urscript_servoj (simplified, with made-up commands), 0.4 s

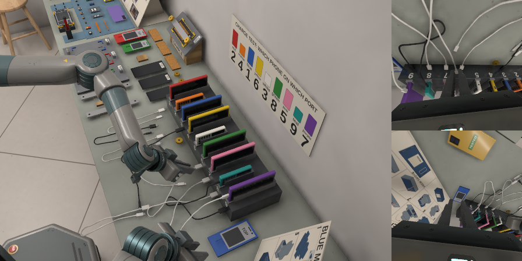R joints 97 81 -99 118 -103 58 -155, 593 -452 210, 51 14 -85, -26 96 0, 25. L joints 82 -5 -105 82 -136 85 -70, 700 -120 84, 64 13 -76, -23 97 -3, 11. Torso joints 742. Base. Camera 435 -801 1122, 26 60 -75, 92 -40 0
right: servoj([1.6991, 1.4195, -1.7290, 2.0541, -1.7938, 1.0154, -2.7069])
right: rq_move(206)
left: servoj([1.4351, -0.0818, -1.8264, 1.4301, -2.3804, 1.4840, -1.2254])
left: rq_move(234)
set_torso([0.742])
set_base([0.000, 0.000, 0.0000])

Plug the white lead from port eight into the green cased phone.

right: servoj([1.7009, 1.4198, -1.7278, 2.0538, -1.7913, 1.0180, -2.7082])
left: servoj([1.4629, 0.1236, -1.6718, 1.5677, -2.1867, 1.2701, -1.4710])
left: rq_move(255)
set_torso([0.741])
